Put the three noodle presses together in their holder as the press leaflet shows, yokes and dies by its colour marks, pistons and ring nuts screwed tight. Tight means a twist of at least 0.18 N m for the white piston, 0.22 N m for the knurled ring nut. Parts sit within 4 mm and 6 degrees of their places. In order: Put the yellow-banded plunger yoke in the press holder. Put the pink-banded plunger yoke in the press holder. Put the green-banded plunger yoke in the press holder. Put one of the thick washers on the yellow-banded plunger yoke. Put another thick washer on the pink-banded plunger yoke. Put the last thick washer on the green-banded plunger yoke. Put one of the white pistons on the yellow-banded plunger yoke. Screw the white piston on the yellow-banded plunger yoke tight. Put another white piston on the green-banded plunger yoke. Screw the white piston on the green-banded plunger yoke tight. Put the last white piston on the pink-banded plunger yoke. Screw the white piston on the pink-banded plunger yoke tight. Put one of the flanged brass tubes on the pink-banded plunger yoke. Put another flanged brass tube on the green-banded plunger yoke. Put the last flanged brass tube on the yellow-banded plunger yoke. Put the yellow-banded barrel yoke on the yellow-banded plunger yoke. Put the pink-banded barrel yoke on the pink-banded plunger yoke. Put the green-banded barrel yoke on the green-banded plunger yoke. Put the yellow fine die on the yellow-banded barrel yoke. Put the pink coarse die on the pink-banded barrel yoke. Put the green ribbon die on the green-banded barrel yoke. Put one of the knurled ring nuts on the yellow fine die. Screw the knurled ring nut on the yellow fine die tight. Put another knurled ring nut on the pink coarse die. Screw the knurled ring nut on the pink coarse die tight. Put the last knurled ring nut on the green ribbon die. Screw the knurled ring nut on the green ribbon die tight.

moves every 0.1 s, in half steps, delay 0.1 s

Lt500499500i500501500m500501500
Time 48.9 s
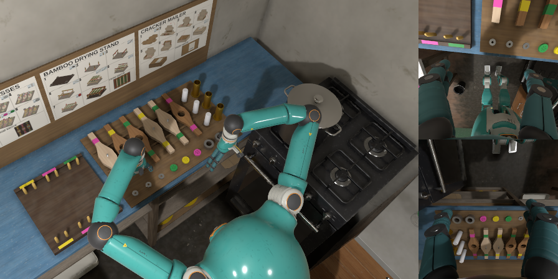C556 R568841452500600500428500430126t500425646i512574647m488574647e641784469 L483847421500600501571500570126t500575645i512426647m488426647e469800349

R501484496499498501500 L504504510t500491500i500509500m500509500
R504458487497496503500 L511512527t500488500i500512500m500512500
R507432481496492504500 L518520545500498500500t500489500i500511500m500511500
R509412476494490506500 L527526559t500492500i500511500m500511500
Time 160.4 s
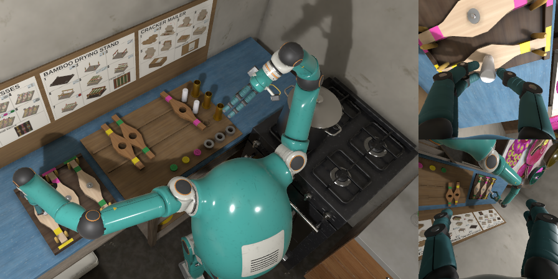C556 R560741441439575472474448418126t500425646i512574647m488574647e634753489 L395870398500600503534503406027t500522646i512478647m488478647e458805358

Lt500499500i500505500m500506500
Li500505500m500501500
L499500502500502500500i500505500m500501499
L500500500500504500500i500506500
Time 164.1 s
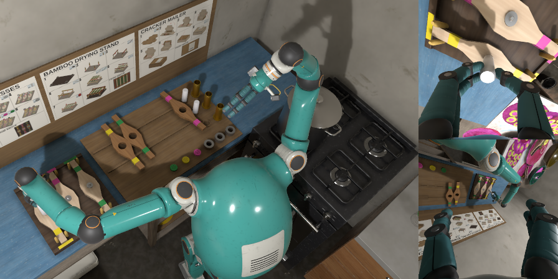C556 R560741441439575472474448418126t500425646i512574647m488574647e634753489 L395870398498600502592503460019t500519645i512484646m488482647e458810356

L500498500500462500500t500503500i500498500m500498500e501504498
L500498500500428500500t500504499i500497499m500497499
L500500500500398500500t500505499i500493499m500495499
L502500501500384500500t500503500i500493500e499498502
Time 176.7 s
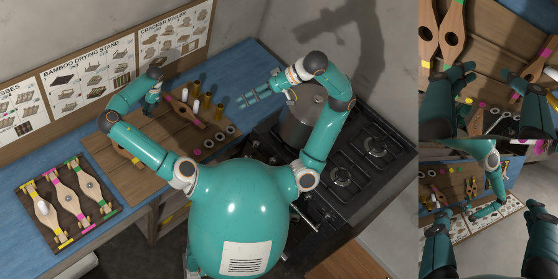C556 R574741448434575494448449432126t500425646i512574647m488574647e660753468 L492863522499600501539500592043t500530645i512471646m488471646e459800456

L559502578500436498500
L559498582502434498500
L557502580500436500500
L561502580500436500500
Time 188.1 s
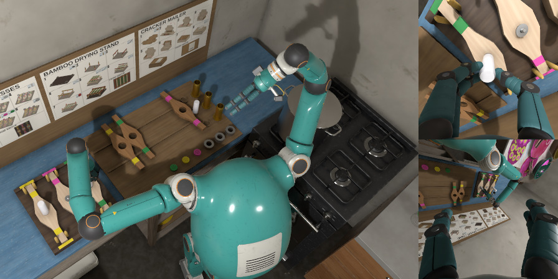C556 R563741443437575477468448421126t500425646i512574647m488574647e641753486 L432870432502600502401502515018t500518645i512483646m488484646e457815361

L501504496499618497500e495502507
L501504496498620499500
L501504496498618499500e499498502
L501504496498618499500
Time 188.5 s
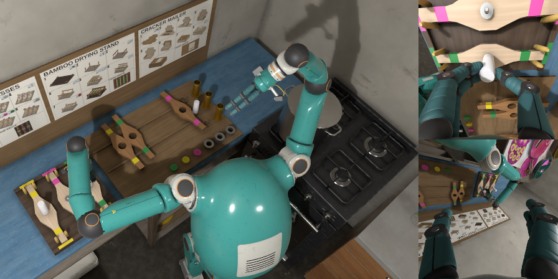C556 R563741443437574477468448421126t500425646i512574647m488574647e641753486 L432870432503600500451502587018t500519645i512483646m488484646e456816362

L501504496498618499500e500504500
L499504496498618499500
L499504496498618499500e501504496
L499504496498620499500
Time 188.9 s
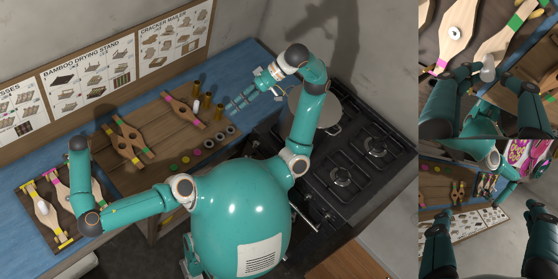C556 R563741443437574477468448421126t500425646i512574647m488574647e640754485 L433870432501600497537502593018t500519645i512483646m488484646e456816363

L499504496499620497500e502506494
L499504496498620499500
L497504497500618500500e502508494
L497504497500618500500
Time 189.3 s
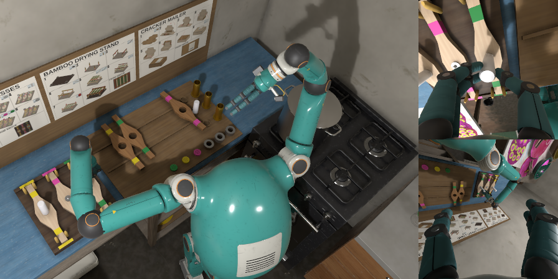C556 R563741443437574477468448420126t500425646i512574647m488574647e640754485 L433870431498600497596502528018t500519645i512483646m488484646e456816362

L499504497500618500500e505506493
L499504497498618499500e501514496
L497504497498614499500
L496504499500604500500e505500493
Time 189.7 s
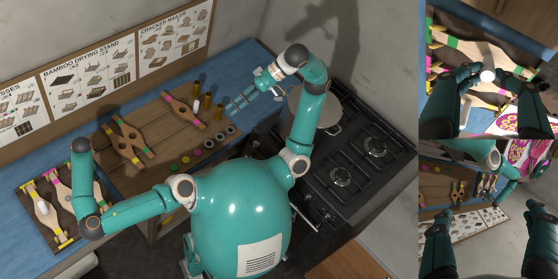C556 R563741443437575477468448421126t500425646i512574647m488574647e640753486 L433870431497600500582502443018t500519645i512483646m488484646e457819361

L498502499500564500500
L498502499500522500500
hold
hold
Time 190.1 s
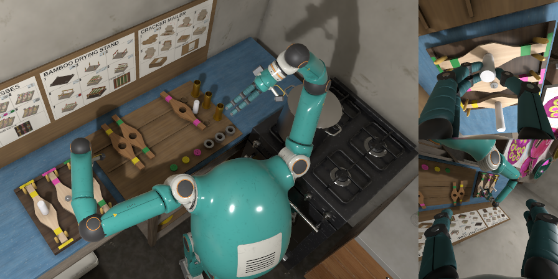C556 R563741443437574477468448420126t500425646i512574647m488574647e640754485 L432870431497600501545503411018t500519645i512483646m488484646e457819360

L498500499500498500500t500488496i500508497m500511496
L498498499500494500500t500496499i500503499m500504499
L500498500500480500500t500501500i500499500m500499500
L500500500500462500500t500502500i500498500m500498500e497504503
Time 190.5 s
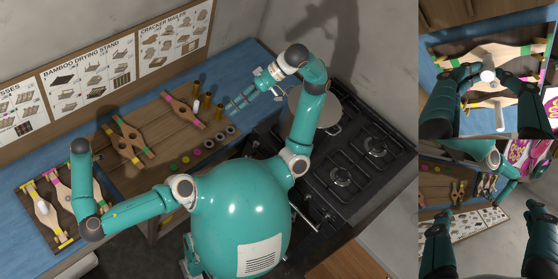C556 R563741443437575477468448420126t500425646i512574647m488574647e640754485 L432870431497600501548503412020t500519645i512483646m488483647e457818360

L500500500500428500500t500503500i500497500m500497500
L500500500499398502500t500504500i500496500m500497500e498492506
L501502498499386502500i500497500
L500498500500382500500t500501500m500497500e495500507
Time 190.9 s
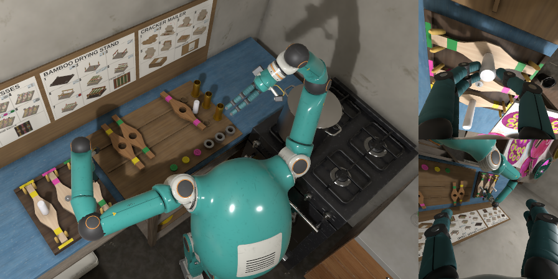C556 R563741443438574477468448421126t500425646i512574647m488574647e641753486 L432870431496600499590503456027t500523645i512479646m488480647e457818361

L499498502500382500500t500501500i500499500m500497500
L502502501500382500500i500499501e499492504
L503502499500382500500i500499501
L500498500499382502500i500499500e499500502
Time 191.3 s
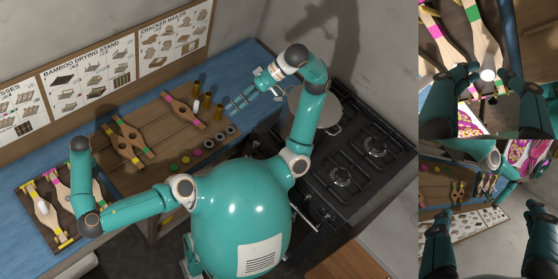C556 R563741443438574477468448421126t500425646i512574647m488574647e640753486 L433870431499600497591502542031t500525645i512477646m488477647e456816362

L499498502499382502500i500499500
L499502502500382500500e497502503
L500500500500382500500
L500500500500382500500e501500498
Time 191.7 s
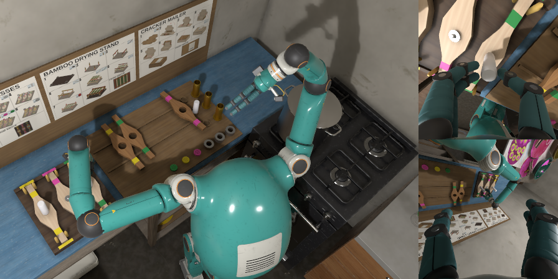C556 R563740442437575477468449420126t500425646i512574647m488574647e640753485 L433869431502600497523502597032t500525645i512476647m488476647e456816363

L498502499499382502500
L497500501499384502500e505498493
L500500500500382500500e505500493
L501500498500382500500e505502491
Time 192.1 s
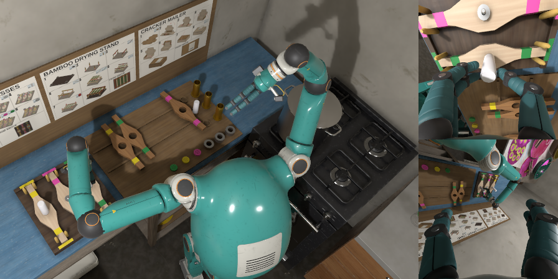C556 R563741443437574477468448421126t500425646i512574647m488574647e641753486 L432870431503600499439502579032t500525645i512476647m488476647e456815362

L500498500500382500500e505500491
L500500500500382500500e505500493
L499500502500384500500e501504496
L500500500500384500500
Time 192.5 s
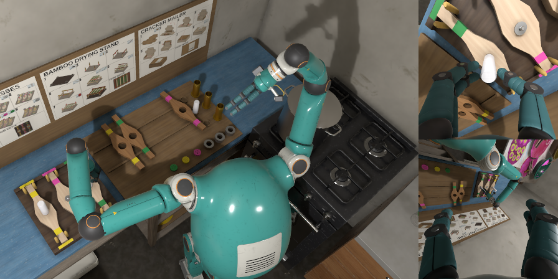C556 R563741443437575477468448420126t500425646i512574647m488574647e640754485 L432870431502600503400502501032t500525645i512476647m488476647e457816361

L500502500500382500500e504496495
L501502498498382499500
L500498500500384500500e500500500
L500500500500394500500
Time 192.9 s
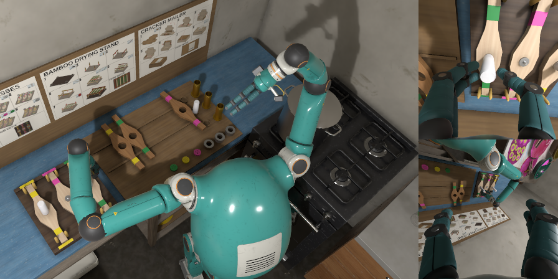C556 R563741443437575477468448421126t500425646i512574647m488574647e640754486 L432870431500600503436502423032t500525645i512476647m488476647e458815360

L500502500500436500500
L500500500500480500500
L500498500500496500500
hold
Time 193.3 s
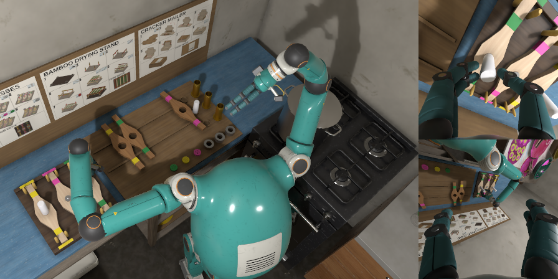C556 R563741443437575477468448421126t500425646i512574647m488574647e641753486 L432869431499600503471503404032t500525645i512476647m488476647e458814359

hold
Lt500496500i500504500m500505500
L500500500500502500500t500495500i500505500
Lt500495500i500505500m500505500
L500500500500502500500t500495500i500505500m500506500
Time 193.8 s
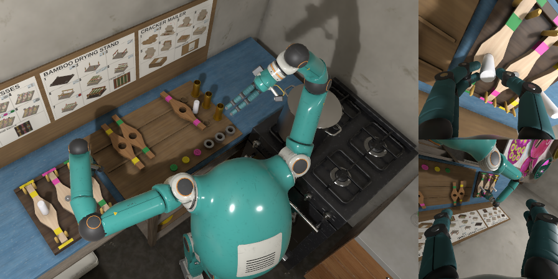C556 R563741443437574477468448421126t500425646i512574647m488574647e641753486 L432869431499600503471503404024t500521645i512480647m488480647e458814359

Lt500501500i500505500
L500500500500504500500t500501500i500502500m500501500
L500502500500518500500t500492497i500504498m500505498
L500504500500538500500t500484494i500508496m500509496e500508500
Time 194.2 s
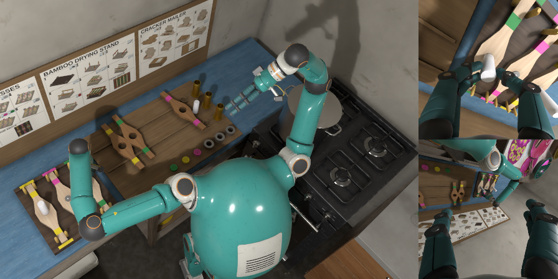C556 R563741443437574477468448421126t500425646i512574647m488574647e641753486 L432869431499600503467503406022t500521646i512483647m488483647e458814359

L500504500500572500500t500481492i500512495m500513494
L500502500500602500500t500482493m500513495e499504502
L502502501500614500500
L502502501500618500500e496506505
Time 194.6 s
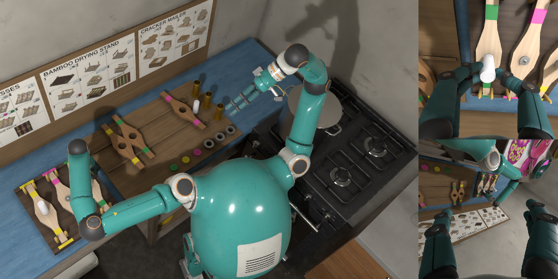C556 R563741443437574477468448420126t500425646i512574647m488574647e640753485 L432870431500600504419502441018t500519645i512483646m488484646e458815360

L502502501500618500500
L502502501501618498500e495502507
L503502499498620499500
L503502499500620500500e495504509
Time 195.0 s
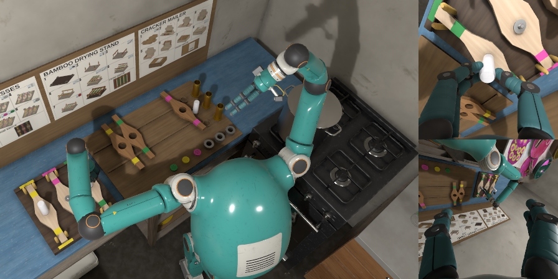C556 R563741443437575477468448421126t500425646i512574647m488574647e640753485 L432870431503600502404502527018t500519645i512484646m488484646e457816361

L503502499500618500500
L503502497500616500500e495504507
L503502497498618499500
L501502496498618499500e499500504
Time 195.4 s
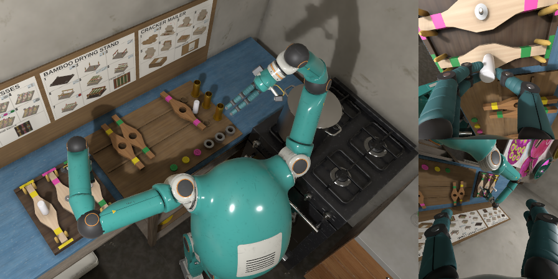C556 R563741443437575477468448420126t500425646i512574647m488574647e641753486 L433870432503600499461502592018t500519645i512484646m488484646e456816362

L502502494498618499500
L502502494501616498500e501506498
L501502496501618498500
L501502496500620500500e500506500
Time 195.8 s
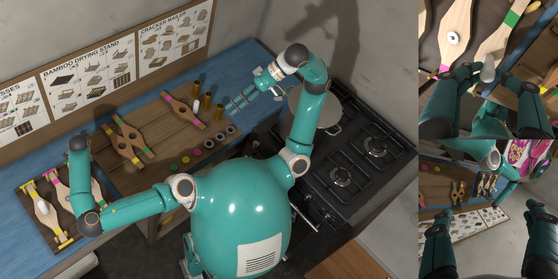C556 R563741443437575477468448420126t500425646i512574647m488574647e640753485 L432870431501600498548502588018t500519645i512484646m488484646e456816363

L501502496498616499500
L499502496498618499500e501508496
L499502496500618500500
L499502496500618500500e505506491
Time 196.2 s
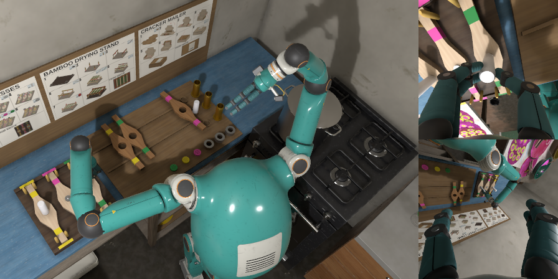C556 R563741443437574477468448420126t500425646i512574647m488574647e641753486 L433870431498600497598502518018t500519645i512484646m488484646e456817363

L499502497500618500500
L498502499500618500500e505508493
L498502499500614500500
L498502499500602500500e501512496
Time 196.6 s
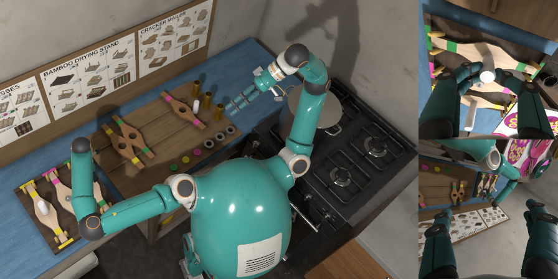C556 R563741443437574477468448421126t500425646i512574647m488574647e640753485 L433870431496600500575503434018t500518645i512483646m488484646e457818361

L498502499500562500500
L498502499500522500500
hold
hold
